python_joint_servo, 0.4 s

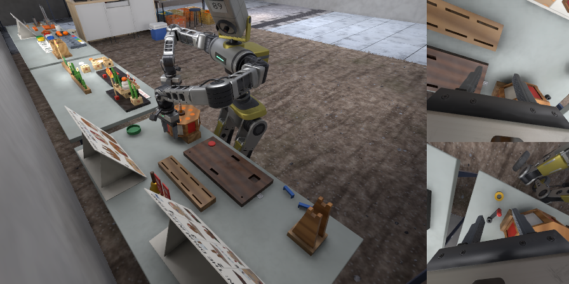R joints 102 65 -116 134 84 -76 15, 310 -234 149, -1 0 -100, -79 61 1, 61. L joints 97 35 -108 101 93 -75 -95, 441 130 151, 0 -1 -100, 34 -94 1, 66. Torso joints 436. Base. Camera 623 1008 800, -33 -70 -63, -90 43 -1
right.servo_j([1.784, 1.143, -2.027, 2.336, 1.458, -1.320, 0.269])
right.gripper.move(0.061)
left.servo_j([1.688, 0.603, -1.886, 1.758, 1.625, -1.304, -1.661])
left.gripper.move(0.066)
torso.move(0.436)
base.move(0.000, 0.000, 0.000)

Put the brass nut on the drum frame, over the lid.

right.servo_j([1.572, 1.094, -2.128, 2.275, 1.195, -1.154, 0.347])
left.servo_j([1.688, 0.602, -1.886, 1.759, 1.623, -1.303, -1.658])
